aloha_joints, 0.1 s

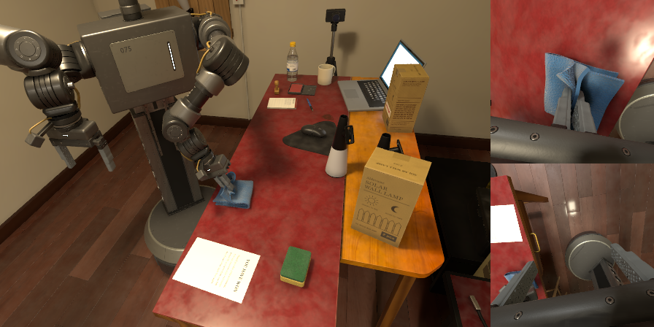R joints 133 36 -125 121 -66 25 -150, 453 -272 301, 0 0 -100, -64 -77 0, 110. L joints 95 -13 -130 97 -75 -10 -22, 483 83 52, 30 36 -88, -60 -64 -47, 6. Torso joints 721. Camera 1187 -168 757, -70 32 -63, 47 88 -8
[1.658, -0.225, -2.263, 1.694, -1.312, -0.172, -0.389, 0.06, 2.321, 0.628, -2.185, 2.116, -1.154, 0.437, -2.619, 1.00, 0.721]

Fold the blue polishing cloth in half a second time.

[1.616, -0.286, -2.283, 1.653, -1.336, -0.183, -0.350, 0.04, 2.318, 0.630, -2.186, 2.117, -1.152, 0.433, -2.619, 1.00, 0.722]
